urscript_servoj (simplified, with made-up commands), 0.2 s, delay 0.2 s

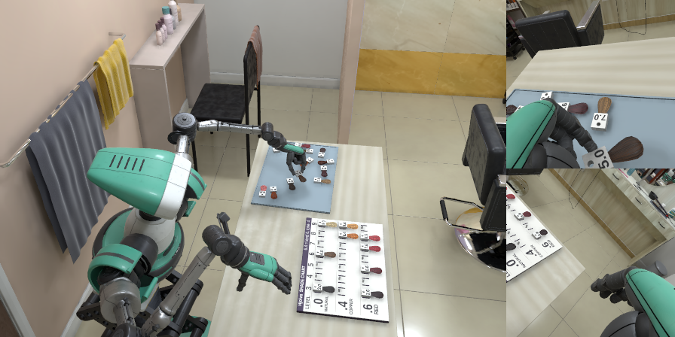R joints 123 55 -62 99 -86 97 -155, 501 -206 1171, 1 1 -100, 92 38 1, 96, tips 15 -12 123, 21 106 124, 4 106 125, -13 107 122, -28 104 102. L joints 75 117 -70 100 101 -41 31, 422 615 912, 21 -26 -94, -76 -65 1, 11, tips 15 -27 124, 15 -63 125, 6 -44 66, -10 -40 59, -21 -40 53. Torso joints 160. Base. Camera 735 -1010 2191, -24 76 -61, 96 28 -2
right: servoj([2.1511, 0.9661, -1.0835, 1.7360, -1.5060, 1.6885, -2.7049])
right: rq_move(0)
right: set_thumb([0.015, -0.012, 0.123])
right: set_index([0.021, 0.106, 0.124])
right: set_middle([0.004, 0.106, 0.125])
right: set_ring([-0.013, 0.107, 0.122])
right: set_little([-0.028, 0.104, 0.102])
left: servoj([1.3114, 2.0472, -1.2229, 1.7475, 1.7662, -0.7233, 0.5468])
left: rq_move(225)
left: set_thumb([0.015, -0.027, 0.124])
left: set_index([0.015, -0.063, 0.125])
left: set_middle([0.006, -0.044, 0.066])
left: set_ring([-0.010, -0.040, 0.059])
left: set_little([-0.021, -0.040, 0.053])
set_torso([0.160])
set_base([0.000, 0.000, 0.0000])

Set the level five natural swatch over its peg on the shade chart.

right: servoj([2.1499, 0.9667, -1.0836, 1.7359, -1.5059, 1.6872, -2.7053])
left: servoj([1.1765, 1.9148, -1.0170, 1.9835, 1.2376, -0.8959, 1.3624])
left: rq_move(255)
left: set_thumb([0.017, -0.039, 0.122])
left: set_index([0.017, -0.051, 0.122])
left: set_middle([0.006, -0.044, 0.063])
left: set_ring([-0.010, -0.041, 0.056])
left: set_little([-0.021, -0.041, 0.051])
set_base([0.000, 0.000, 0.0003])
